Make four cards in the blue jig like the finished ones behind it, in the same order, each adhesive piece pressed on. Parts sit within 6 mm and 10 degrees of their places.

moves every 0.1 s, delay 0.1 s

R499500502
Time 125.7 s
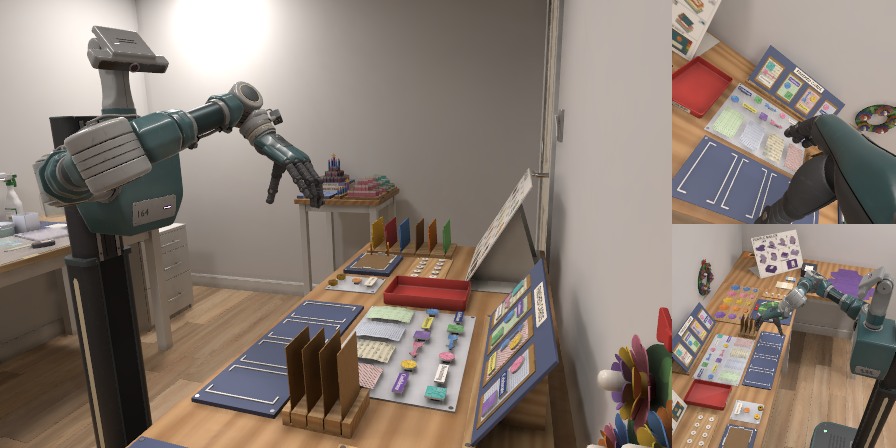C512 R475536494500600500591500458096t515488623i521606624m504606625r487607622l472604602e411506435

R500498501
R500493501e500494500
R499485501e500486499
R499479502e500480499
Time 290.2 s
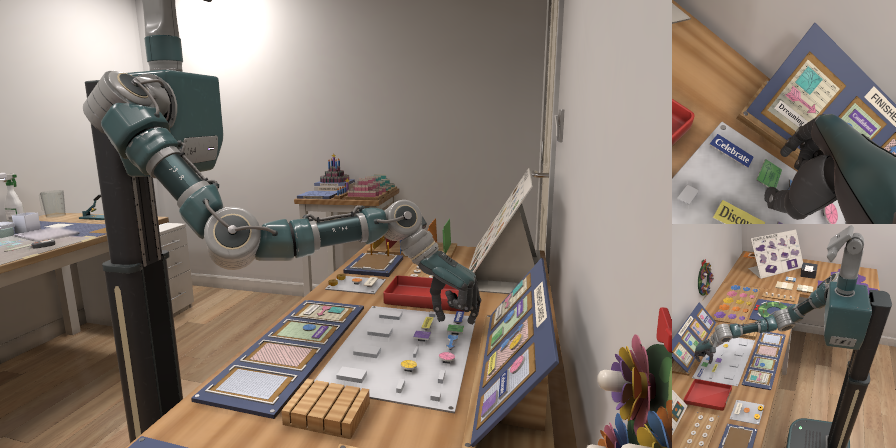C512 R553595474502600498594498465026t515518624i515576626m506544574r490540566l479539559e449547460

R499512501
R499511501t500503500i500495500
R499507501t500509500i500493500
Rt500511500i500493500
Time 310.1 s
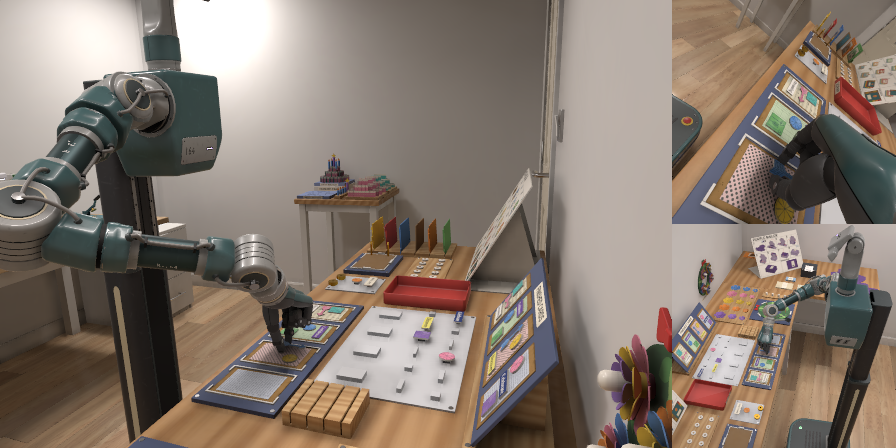C512 R469598460501600504534496594006t515532624i516561625m506545563r490542556l478542551e390526410

Rt500499500i500501500
Rt500498500
Rt500497500i500501500
Ri500502500
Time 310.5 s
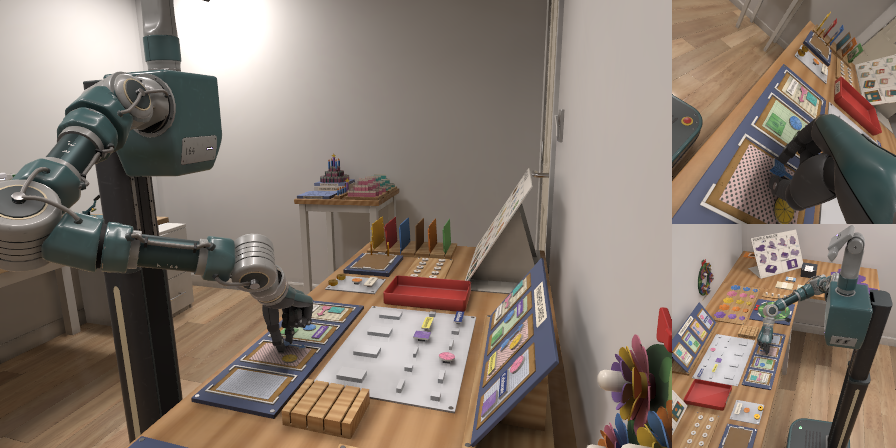C512 R469598460500600504534496594007t515532624i516563625m506545563r490542556l478542551e390526410

Rt500497500
Ri500501500
Rt500497500
R500497500
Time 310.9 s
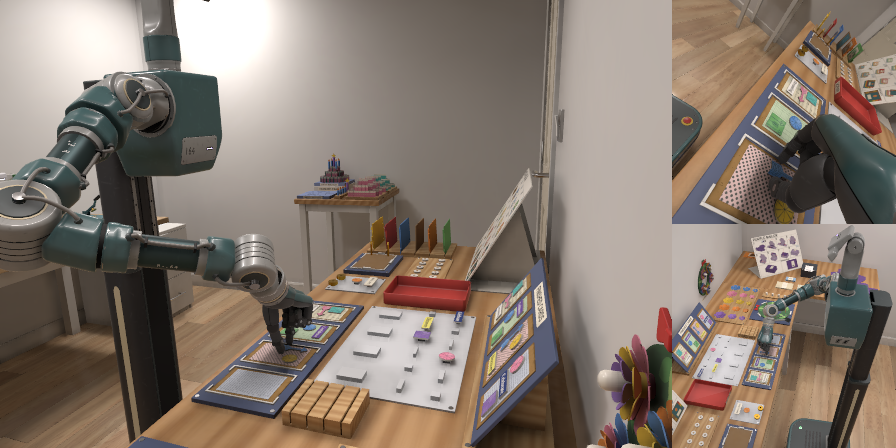C512 R469598460500600504534496594010t515530624i516565625m506545563r490542556l478542551e390526410

R499494499499500501500
R499493496495500502500m500499503r500499502l500499501
R498495493492500503500i500501500m500499507r500497503l501497503
R498498493491500504500m500498505r500499506l501498505
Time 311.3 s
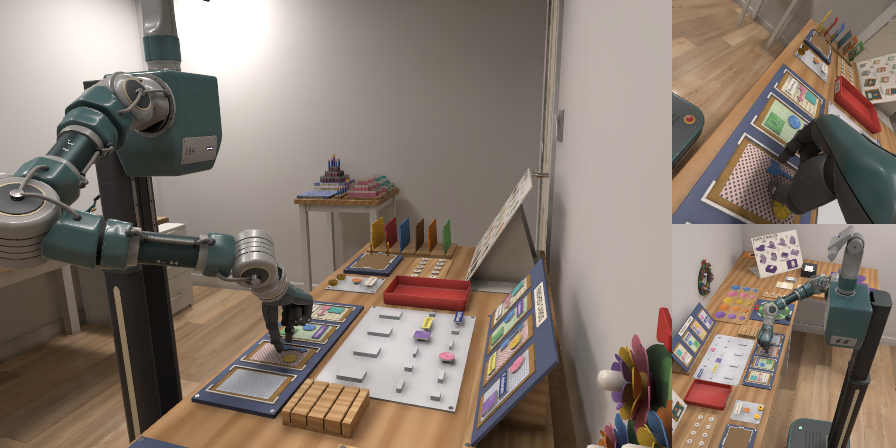C512 R468596458499600499534501594012t515528624i516565625m506544564r490541557l478541552e391525409

R499500494492500504500m500500507r500500504l500499503
R499504497i500501500r500500503l500500502
R499507500t500499501r500500502l500500502
R499505501m500500502r500500502
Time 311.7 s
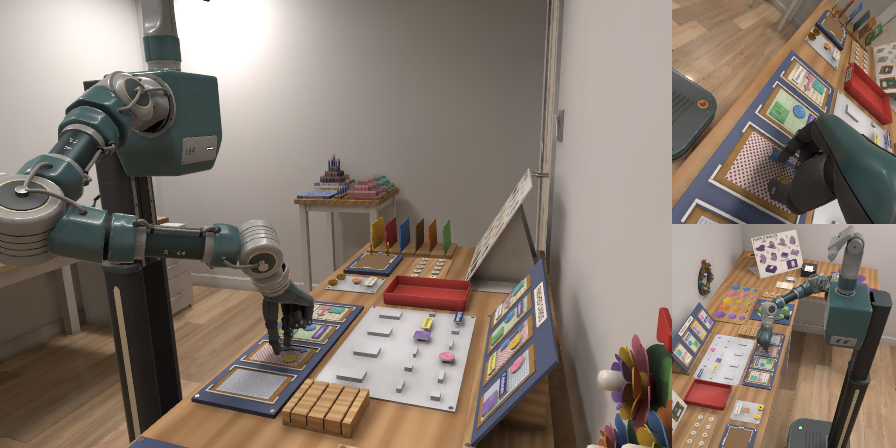C512 R468597455495599490534511593012t515528624i516566625m507543572r490540562l478539556e392525409

R499504500499500500500r500500502l501500502
Ri499502501r500500502
Rr500500502l500500502
Ri499503501
Rl500500501
